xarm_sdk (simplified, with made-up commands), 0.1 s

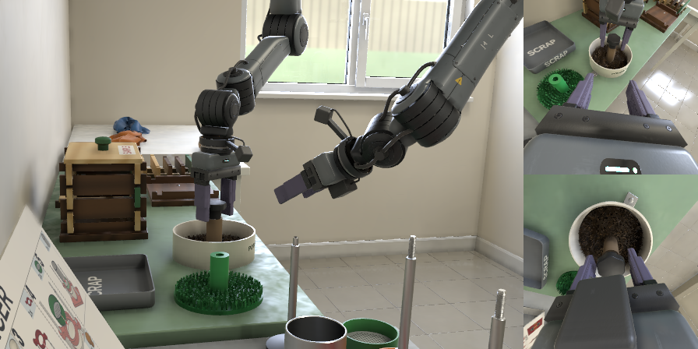R 221 -27 913, 0 0 -100, -82 -58 0, 59. L 110 141 992, 46 -70 -55, -83 -55 0, 60. Base. Camera 450 1147 1231, -26 -95 -20, -97 26 4
right.set_servo_cartesian([220.7, -27.1, 913.4, -179.9, -0.2, -54.6])
right.set_gripper_position(531)
left.set_servo_cartesian([109.9, 140.5, 991.6, -179.6, -56.8, -56.8])
left.set_gripper_position(543)
base.move(0.0, 0.0, 0.0)

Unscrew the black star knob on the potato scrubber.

right.set_servo_cartesian([220.7, -27.0, 913.5, -179.9, -0.2, -54.5])
right.set_gripper_position(316)
base.move(-0.3, 0.3, 0.0)
